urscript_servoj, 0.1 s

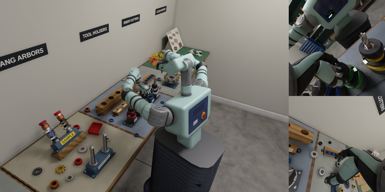R joints 72 85 -39 108 101 -105 93, 554 -364 235, 0 0 -100, 93 -36 0, 58, tips 13 4 104, 20 74 106, 5 74 105. L joints 97 14 -63 55 160 -123 -51, 471 -79 129, -1 -1 -100, 93 38 -1, 43, tips 13 -11 105, 20 -67 105, 4 -66 106. Torso joints 183. Base. Camera -407 944 1002, 55 -64 -55, -73 -68 6
servoj([1.2614, 1.4862, -0.6808, 1.8768, 1.7580, -1.8368, 1.6258]) # right
rq_move(72) # right
set_thumb([0.013, 0.004, 0.104]) # right
set_index([0.020, 0.074, 0.106]) # right
set_middle([0.005, 0.074, 0.105]) # right
servoj([1.7015, 0.2525, -1.1003, 0.9645, 2.7915, -2.1454, -0.8952]) # left
rq_move(120) # left
set_thumb([0.013, -0.011, 0.105]) # left
set_index([0.020, -0.067, 0.105]) # left
set_middle([0.004, -0.066, 0.106]) # left
set_torso([0.183])
set_base([0.000, 0.000, 0.0000])

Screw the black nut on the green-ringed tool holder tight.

servoj([1.2636, 1.4862, -0.6809, 1.8769, 1.7596, -1.8391, 1.6270]) # right
set_thumb([0.012, 0.004, 0.104]) # right
set_index([0.020, 0.074, 0.105]) # right
set_middle([0.005, 0.074, 0.106]) # right
servoj([1.6725, 0.2692, -1.0557, 1.0149, 2.7331, -2.1217, -0.8250]) # left
rq_move(117) # left
set_thumb([0.013, -0.010, 0.105]) # left
set_middle([0.004, -0.067, 0.106]) # left
set_base([0.000, 0.000, -0.0003])
